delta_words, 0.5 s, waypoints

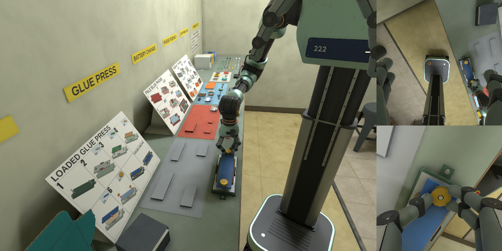R 151 602 769, 1 100 1, 96 -1 28, 18, tips 0 -17 145, 12 19 147, -12 16 146. L 161 73 294, 0 100 0, -78 0 63, 126, tips 0 75 145, 12 -74 147, -12 -74 147. Base. Camera 663, -3 51 86, 100 5 0

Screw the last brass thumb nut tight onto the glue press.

R left 1 away 4 cw 35 close 15t500523489i500477491m500486494 L away 1 B500500500
